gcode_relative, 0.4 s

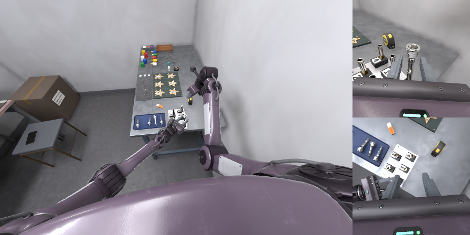R 640 -207 1077, 37 19 -91, 50 -87 2, 47. L 583 -157 905, 63 -75 -20, -77 -64 0, 36. Camera 128 -14 1593, 57 -11 -82, -18 -98 0

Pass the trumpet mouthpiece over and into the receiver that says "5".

T1 G91 G1 X-0.2 Y0.0 Z0.1
T2 G91 G1 X-35.2 Y40.5 Z21.8
